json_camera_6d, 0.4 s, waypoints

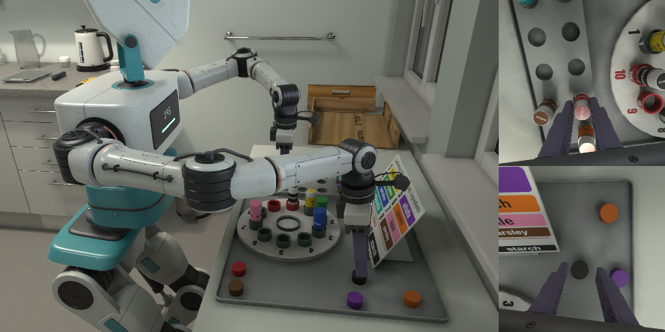R 250 214 880, 16 90 40, -31 43 -85, 46. L 109 32 1242, 1 90 44, -14 44 -89, 27. Base. Camera 642, -1 -90 -44
{"right": {"position": [0.250, 0.214, 0.880], "rotation": [0.937, -0.014, -0.348, -0.309, 0.428, -0.850], "gripper": 0.046}, "left": {"position": [0.109, 0.032, 1.242], "rotation": [0.990, 0.052, -0.130, -0.139, 0.437, -0.889], "gripper": 0.027}, "base": [0.000, 0.000, 0.000]}

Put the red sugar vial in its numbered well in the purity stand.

{"right": {"position": [0.250, 0.214, 0.880], "rotation": [0.937, -0.014, -0.348, -0.309, 0.428, -0.850], "gripper": 0.046}, "left": {"position": [0.107, 0.018, 1.229], "rotation": [0.990, 0.051, -0.129, -0.139, 0.437, -0.889], "gripper": 0.021}, "base": [0.000, 0.000, 0.000]}
